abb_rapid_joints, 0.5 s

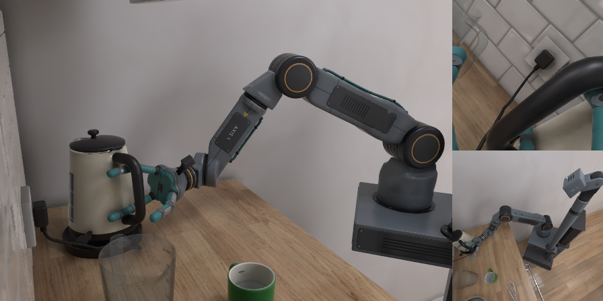R joints -29 57 88 109 80 -99, 625 509 146, 30 95 3, 93 -30 20, 123, tips 0 -79 147, 37 49 151, -61 33 150. Torso joints 539. Camera 189 1173 497, 31 -90 -30, -94 -33 2
MoveAbsJ [-28.7,57.1,88.3,108.7,80.0,-99.4], vmax, fine, tool0;
g_MoveTo 123.3;
Set_thumb [0.0,-78.8,146.7];
Set_index [36.6,49.1,150.7];
Set_middle [-60.7,32.7,150.0];
Set_torso [539.4];

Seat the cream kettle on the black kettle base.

MoveAbsJ [-28.8,58.5,86.7,108.6,79.5,-101.8], vmax, fine, tool0;
g_MoveTo 142.1;
Set_thumb [0.0,-78.3,146.4];
Set_index [109.6,39.1,120.7];
Set_middle [-105.6,45.0,123.0];
